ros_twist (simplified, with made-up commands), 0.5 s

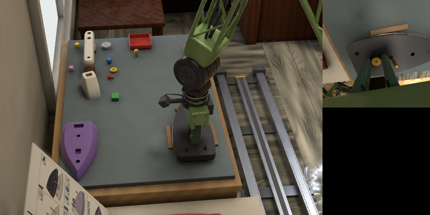R 623 92 47, 0 0 -100, 80 -60 0, 28. Base. Camera -36 906 1054, 53 -55 -65, -72 -69 0

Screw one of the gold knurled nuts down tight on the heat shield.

twist: {linear: {x: 0.000, y: 0.000, z: -0.001}, angular: {x: 0.00, y: 0.00, z: 1.51}}
gripper: {position: 0.028}
cmd_vel: {linear: {x: 0.000, y: 0.000}, angular: {z: 0.000}}
